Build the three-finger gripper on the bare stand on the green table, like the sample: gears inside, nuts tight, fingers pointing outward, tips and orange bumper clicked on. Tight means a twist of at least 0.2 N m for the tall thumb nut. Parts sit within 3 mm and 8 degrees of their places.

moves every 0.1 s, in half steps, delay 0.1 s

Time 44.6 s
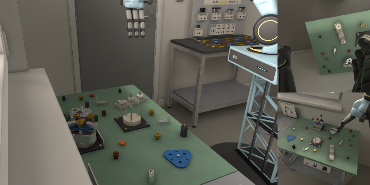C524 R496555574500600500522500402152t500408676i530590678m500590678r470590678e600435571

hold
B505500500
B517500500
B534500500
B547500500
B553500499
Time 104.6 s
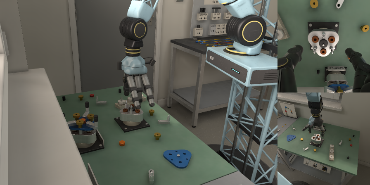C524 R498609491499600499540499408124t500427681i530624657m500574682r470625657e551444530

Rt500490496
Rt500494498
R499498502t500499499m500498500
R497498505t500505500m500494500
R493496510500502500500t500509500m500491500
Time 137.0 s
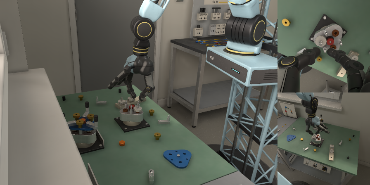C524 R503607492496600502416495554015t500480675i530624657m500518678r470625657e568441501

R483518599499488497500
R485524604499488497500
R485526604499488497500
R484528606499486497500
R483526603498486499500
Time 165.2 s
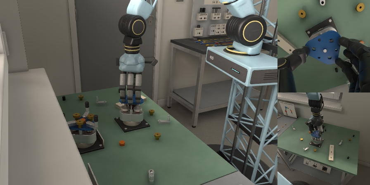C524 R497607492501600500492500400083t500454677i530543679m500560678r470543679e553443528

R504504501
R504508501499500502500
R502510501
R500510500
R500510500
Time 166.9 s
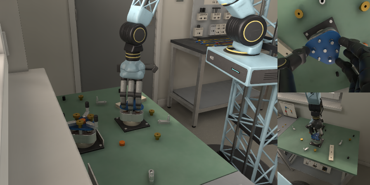C524 R498614492500600500492500400083t500454677i530543679m500561678r470543679e549446526

R500504500t500464502i500557493m500522501r500557493
Rt500456498i500571479m500523499r500570479
Rt500462495i500545483m500516498r500550477
Rt500482495i500526485r500523487
Rt500490496i500512490r500511492
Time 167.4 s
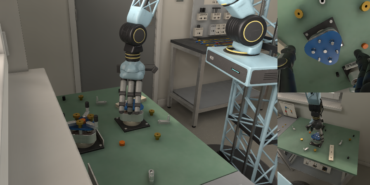C524 R498614492500600500492500400152t500413679i530616665m500589678r470617663e548447526

Rt500496498i500507494
Rt500499499m500498500
R500496500t500504499m500494500
R500492500t500508500i500502498m500492500r500501499
R500486500t500509500m500490500
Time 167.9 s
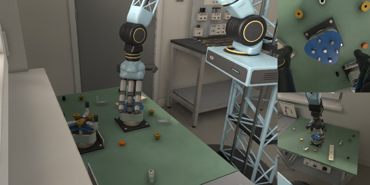C524 R498614492500600499492499400151t500411676i530624658m500586678r470624658e549446526

R500484500t500510500m500490500
R500480500t500509499m500490499
R499478497500502500500t500507499m500490499
R499478494t500506499m500490500
R499480490500502500500t500506499m500489500
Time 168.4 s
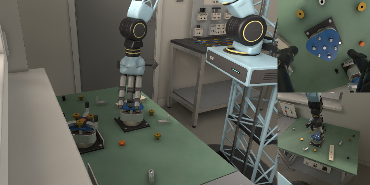C524 R498609492500600499491499400122t500424676i530622659m500570678r470625657e552444528

R497484486500504500500t500507500m500489501
R496488481500504500500t500508500m500488500
R494494477500506500500t500509500m500489500
R493496474501506498500t500509500m500489500
R494498470501508498500t500509500m500489500
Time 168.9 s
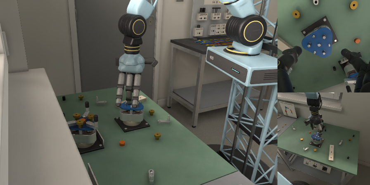C524 R497606487500600500487500401095t500435676i530622659m500553678r470625657e554443526

R492500464500508500500t500509500m500488500
R493500462500510500500t500509500m500488500
R493500460500510500500t500509500m500488500
R491500458499510502500t500509500m500488500
R492502457499508502500t500510500m500489500
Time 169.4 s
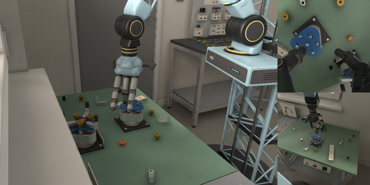C524 R495606478500600500479500402066t500447676i530622659m500536678r470625657e552445520

R491502458500508500500t500511500m500495500
R491502458500510500500t500512500m500496500
R493504460500510500500t500512500
R493504460500510500500t500512500
R493506460500510500500t500501500m500498500
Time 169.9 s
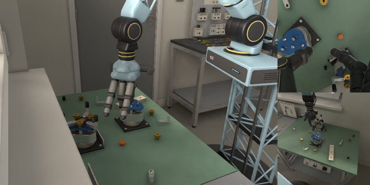C524 R493606467500600500471500404042t500462676i530622659m500527678r470625657e551448513

R492508461499508502500t500505498i500501499m500491497r500497502
R493512467499508502500t500502500i500503498m500501500r500500499
R492514471500508500500t500505500m500502500r500501499
R495520475500506500500
R495526478500504500500t500501500m500499500
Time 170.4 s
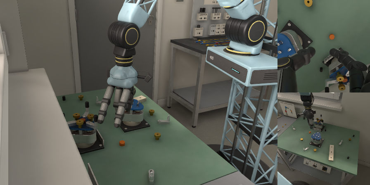C524 R491609458500600500463500407034t500468676i530623658m500525678r470625657e548451507

R496530481500504500500t500507498i500497503m500487496r500495504
R498534482499504502500t500501500i500501500m500501500r500500501
R498538484499504502500t500503500i500500501m500498500r500500501
R497538486t500499501i500501499m500508502r500502498
R496538488500502500500
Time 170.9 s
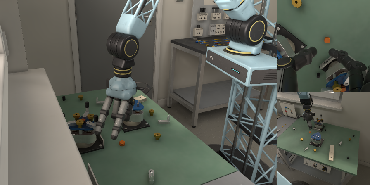C524 R490618453500600500460500408027t500472675i530624658m500522677r470625657e544457501

R498536489500502500500m500504501r500500499
R500534493r500505496
R499530494499502502500r500505496
R499526494
R499522494500502500500
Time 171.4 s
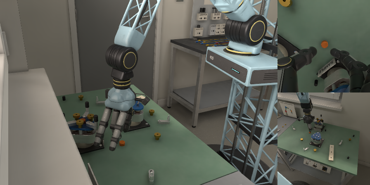C524 R490627451500600500458500409032t500471676i530624657m500526678r470623658e540464496

R499518497
R501514498
R500510500
R500508500
hold
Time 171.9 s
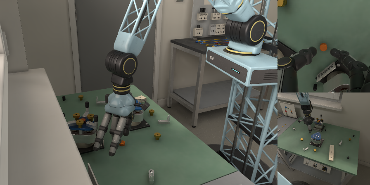C524 R489631450500600500458500409032t500471676i530624657m500527678r470625657e538467494

hold
hold
R500502500
R500506500
R502510501
R502512501
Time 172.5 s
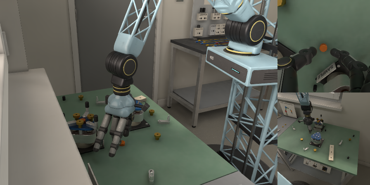C524 R489632450500600500458500409032t500471676i530624657m500527678r470625657e538467494

R502512501
R500512500
R500512500
R502512501
R502512501
